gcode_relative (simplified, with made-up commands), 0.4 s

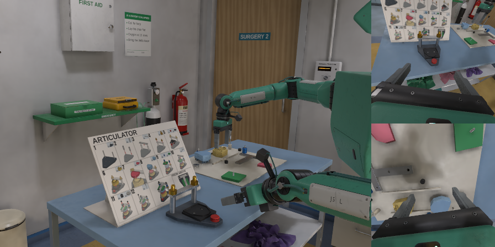R 525 -520 114, 0 0 -100, 47 88 0, 94. L 465 192 156, 50 -71 -50, -82 -57 -1, 110. Base. Camera 538 1056 540, 10 -97 -21, -99 -11 3

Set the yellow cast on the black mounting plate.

T1 G91 G1 X3.1 Y-93.2 Z-8.3 A0.0 B-0.4 C1.3 S94.2
T2 G91 G1 X0.0 Y-0.3 Z0.1
